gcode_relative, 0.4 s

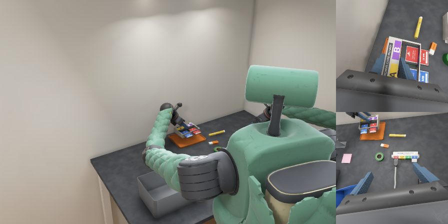R 707 -377 227, 58 28 -77, 44 -90 0, 110. L 1058 -81 84, 17 -62 -77, -97 -26 -1, 39. Base. Camera -660 577 1150, 84 -27 -46, -31 -95 -2

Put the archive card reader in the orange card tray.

T1 G91 G1 X0.0 Y0.0 Z0.0 A0.0 B0.0 C0.0 S110.0
T2 G91 G1 X-1.1 Y0.3 Z-8.3 A-0.3 B0.0 C0.0 S29.5
